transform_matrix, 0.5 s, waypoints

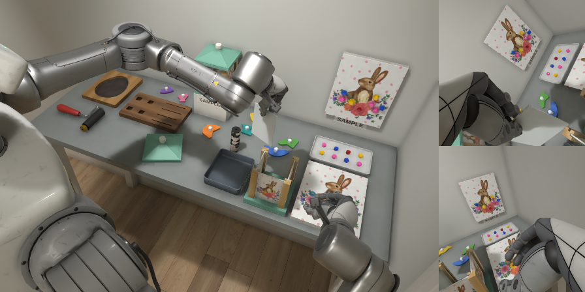R 572 -328 209, 25 70 -67, 94 -34 0, 30, tips 15 27 134, 25 74 135, 6 74 135, -11 74 131. L 695 -61 275, 7 25 -97, -100 5 -5, 0, tips 17 -42 134, 26 -56 136, 6 -58 135, -11 -47 60. Base. Camera 38 -484 892, 52 48 -71, 69 -72 3
right matrix: 0.229 0.939 0.255 0.572 0.631 -0.343 0.696 -0.328 0.741 0.002 -0.671 0.209; gripper: 0.030; thumb: 0.015 0.027 0.134; index: 0.025 0.074 0.135; middle: 0.006 0.074 0.135; ring: -0.011 0.074 0.131
left matrix: -0.036 -0.997 0.066 0.695 -0.966 0.052 0.253 -0.061 -0.255 -0.054 -0.965 0.275; gripper: 0.000; thumb: 0.017 -0.042 0.134; index: 0.026 -0.056 0.136; middle: 0.006 -0.058 0.135; ring: -0.011 -0.047 0.060
base: 0.000 0.000 0.000

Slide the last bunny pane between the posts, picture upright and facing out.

right matrix: 0.228 0.940 0.255 0.571 0.631 -0.342 0.696 -0.329 0.741 0.002 -0.671 0.209; thumb: 0.014 0.027 0.134; index: 0.025 0.073 0.135
left matrix: 0.355 -0.934 -0.031 0.703 -0.898 -0.350 0.267 -0.130 -0.260 -0.066 -0.963 0.271; thumb: 0.016 -0.054 0.130; index: 0.025 -0.050 0.133; middle: 0.006 -0.054 0.133; ring: -0.011 -0.046 0.060
